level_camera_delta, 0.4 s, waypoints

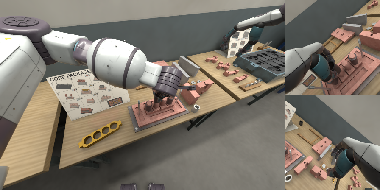R 464 236 492, 0 100 0, -49 0 87, 54, tips 21 21 153, 30 95 155, 5 95 154. L 92 435 345, 0 100 1, 8 1 -100, 32, tips 21 -31 153, 30 -84 155, 6 -83 154. Base. Head 0 51. Camera 619, 0 78 63, 100 0 0

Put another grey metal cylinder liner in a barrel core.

R500500500500500500501t500500500 L500507500500500500485t502478495i499515496m500507498 B500500500
